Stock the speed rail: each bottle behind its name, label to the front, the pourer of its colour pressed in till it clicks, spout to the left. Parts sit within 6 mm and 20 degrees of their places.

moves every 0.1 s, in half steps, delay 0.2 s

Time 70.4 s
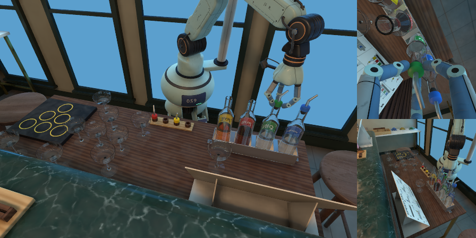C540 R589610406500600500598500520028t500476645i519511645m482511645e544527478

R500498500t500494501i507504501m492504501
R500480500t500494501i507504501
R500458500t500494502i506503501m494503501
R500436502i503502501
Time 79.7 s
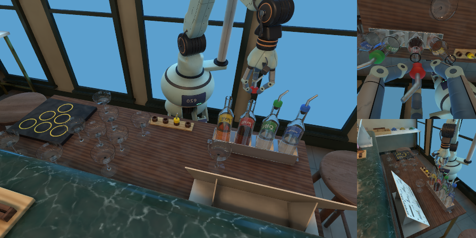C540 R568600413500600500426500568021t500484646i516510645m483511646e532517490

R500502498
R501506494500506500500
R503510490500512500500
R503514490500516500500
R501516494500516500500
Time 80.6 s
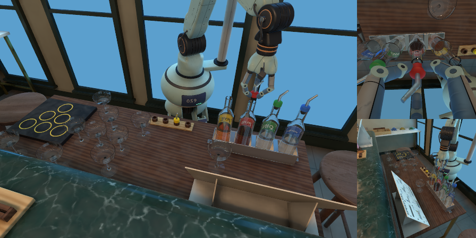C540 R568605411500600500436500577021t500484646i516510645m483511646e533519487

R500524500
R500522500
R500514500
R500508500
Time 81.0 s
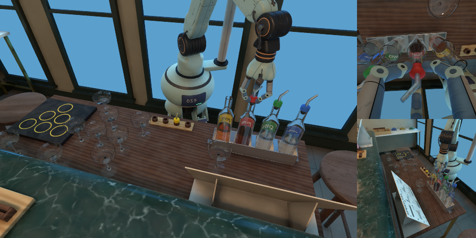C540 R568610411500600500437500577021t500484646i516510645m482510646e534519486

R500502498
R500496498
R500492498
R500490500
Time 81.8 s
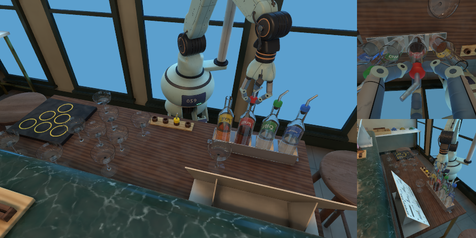C540 R569609411500600500437500577021t500483646i516510645m482510646e533519486

R500498500t500508497i490494495m511494495
Rt500499500i501500500m499500500
Rt500497500i502502500m498501500
Rt500495499i504502499m496502499
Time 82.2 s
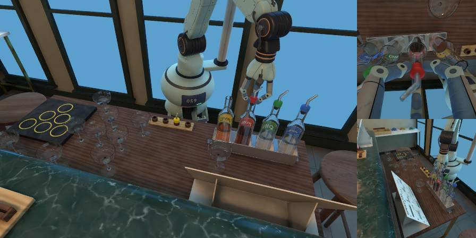C540 R569610411500600500437500577023t500482647i517510646m482510646e534519486

Rt500488500i509505500m491505500
Ri510505500m493504500
Rt500493500i508505500m496502500
Rt500499500i502501501
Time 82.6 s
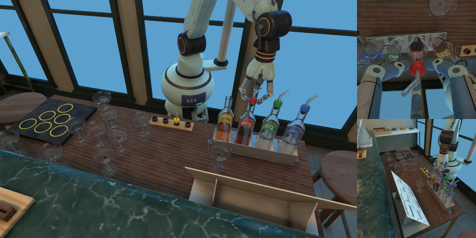C540 R569609411500600500437500577038t500474647i523514646m476514646e533519486

Ri499499501m500500501
hold
Ri498499500
Rm501500500
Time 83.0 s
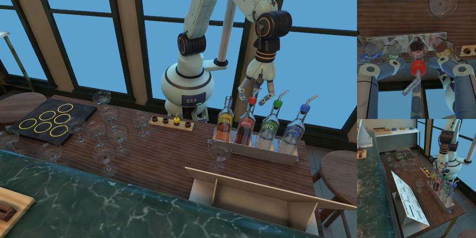C540 R569609411500600500437500577045t500470647i527516647m474515646e533519486

hold
R500490500t500497500i502501500m498501500
R500472502500500498500
R500450502500498498500t500497500
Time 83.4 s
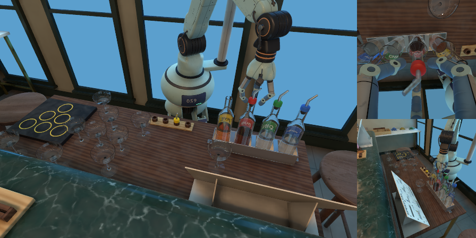C540 R569609411500600500437500577044t500470647i526515647m474515647e533519486

R496430501
R481430504500490500500
R455446506500478500500
R429472519502464502500
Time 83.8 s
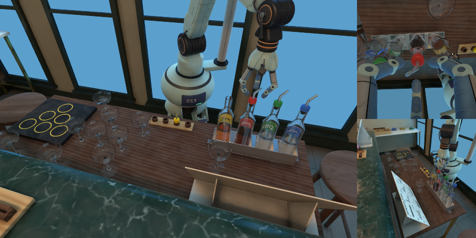C540 R568597412501600500435501576049t500467647i528516647m472516647e531517490

R411500537502448502500
R403526550500436502500
R406546557500426502500
R416558558500420502500
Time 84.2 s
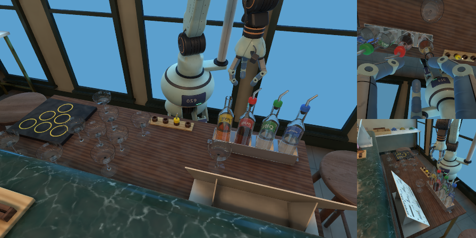C540 R551593418501600500414501551049t500467647i528516647m472516647e524512501

R422566559502416502500
R424572557502414502500
R426574555500412502500
R427578553500412502500
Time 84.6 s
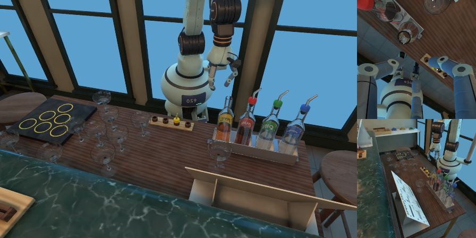C540 R533607431501600500400501492049t500467647i528516647m472516647e520509511

R427580551500416502500
R427582547500420502500
R428584543500426502500
R429582537500434502500
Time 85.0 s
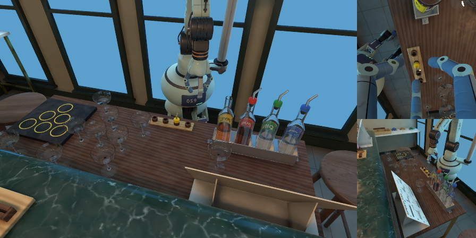C540 R517624442501600500425501434049t500467647i528516647m472516647e520509511

R432574530500446502500
R445562521502462502500
R462546511502478502500
R481528504500490502500
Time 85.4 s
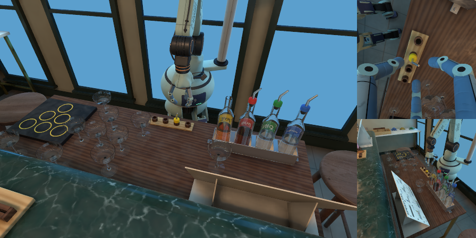C540 R502641450502600500462500408049t500467647i528516647m472516647e516512502

R494512499
hold
hold
hold
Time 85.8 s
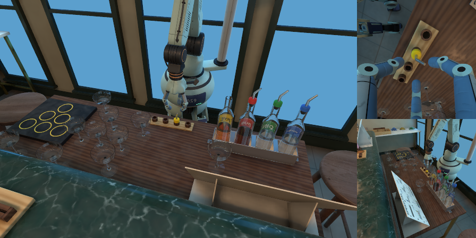C540 R498647451501600500469500405049t500467647i528516647m472516647e515513498

hold
R498514502500500502500t500501500
R498530502t500505500i496498500m504498500
R500546500t500507498i491495497m509495497
R500556500t500503500i497498500m503498500
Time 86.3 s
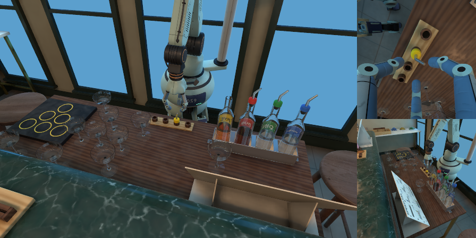C540 R498649452500600500469500405049t500467647i528516647m472516647e514514495

R500558500t500508497i490494496m511494496
R500556500t500499501i502501501m498501501
R500546500
R500534500m495503502
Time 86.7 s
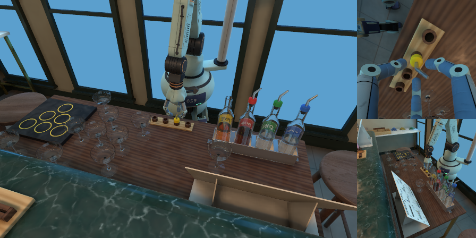C540 R498661452500600500469500405032t500475645i520512645m480511645e511519483

R500518500
hold
hold
Rt500505500i496498500m505498500
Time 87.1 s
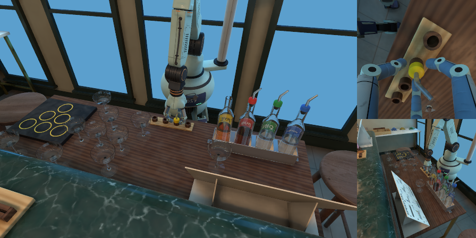C540 R498667451500600500469500405040t500472647i524514646m476514647e510522478

hold
Rt500505500i496498500m505497500
Rt500505500i496498500m505497500
Rt500505500i496498500m505497500
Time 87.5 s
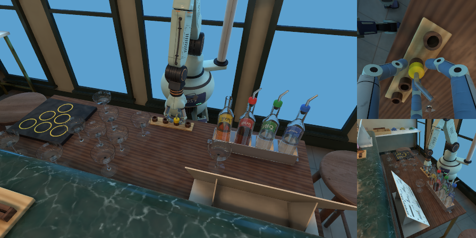C540 R498667451500600500469500405032t500476647i521512646m480512647e510522479

Rt500505500i496498500m505497500
Rt500500499i496497500m500500499
Rt500506497i493496496m509494495
Rt500518491i479488487m523486486
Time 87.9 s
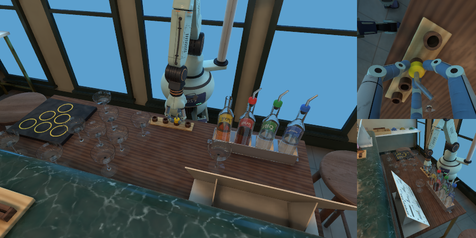C540 R497667452500600500469500405025t500480647i518511647m482511648e510522479

Rt500523488i474485482m528484481
Ri475486484m527485482
hold
Rt500521489
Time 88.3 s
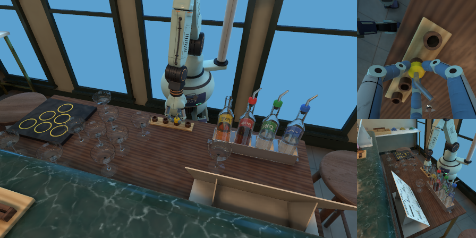C540 R497667451500600500469500405022t500481646i517510646m484509646e510522479

hold
hold
R500480500
R502454500500498500500
R511428493500490500500
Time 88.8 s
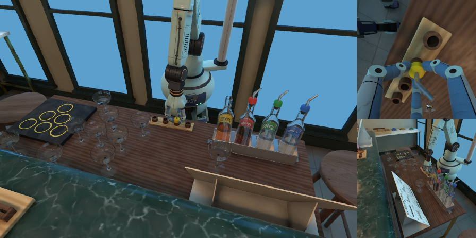C540 R497665451500600500468500405022t500481646i517510646m484510646e510521480

R522410485500482500500
R536398474500472500500t500523487i472483480m530483479
R548398468500464500500t500526485i469482477m532481476
R555394463500458500500t500529483i466480473m535479472
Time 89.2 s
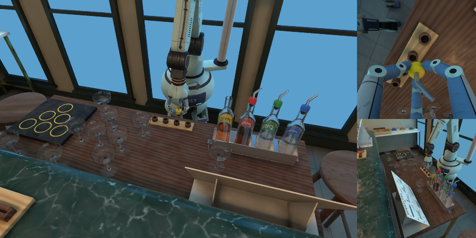C540 R502647448500600499481499402022t500481646i517510646m484510646e516513497

R555396461502456500500
R557398461502454498500
R562400459502452498500t500528483
R564402460500452500500
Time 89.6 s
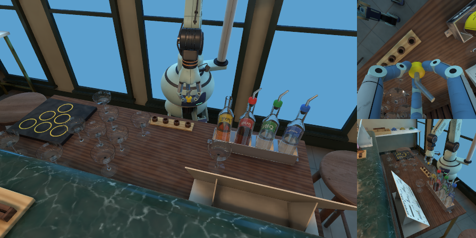C540 R514624440500600499514499401021t500482646i516510646m484510646e520509510

R568406456500452500500
R579416452502454498500
R583434450502460498500
R587458449500466498500
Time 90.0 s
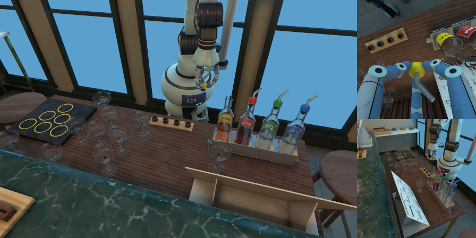C540 R529603431499600500548500412021t500482646i516510646m484510646e520509511

R583486452500474498500
R561510463500484498500
R535520478500490498500
R515516490t500526485i469481476m532481475
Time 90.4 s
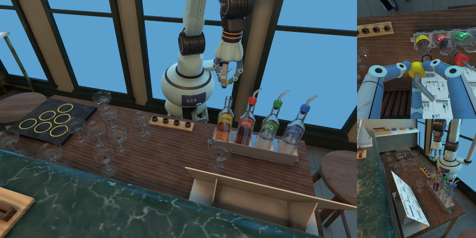C540 R545598421500600500564500423021t500482646i516510646m484510646e524512502

Rt500520490i475485483m526484483
Rm526485483
hold
hold
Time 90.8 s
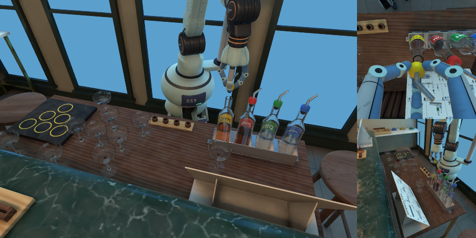C540 R547600420500600500566500424022t500481646i517510646m484510646e524512500

R502508496
R503516494
R503520494
R502522496
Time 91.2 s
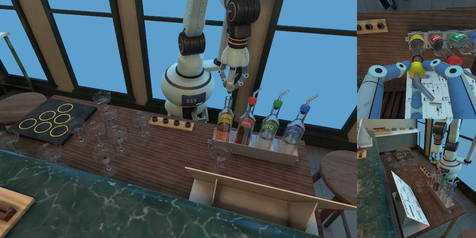C540 R548602419500600500566500424022t500481646i517510646m484510646e525513498

R500522500
R500522502
R500522500
R500522498
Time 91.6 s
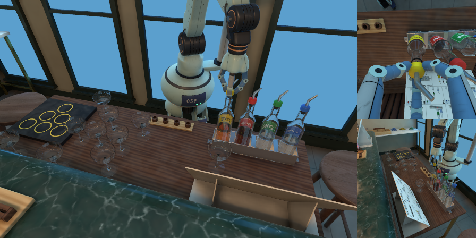C540 R548607419500600500566500424022t500481646i517510646m484510646e525513497

R500522500
R500520500
R500516500t500522488i473485482m527484482
Rt500525486i471483479m531482477
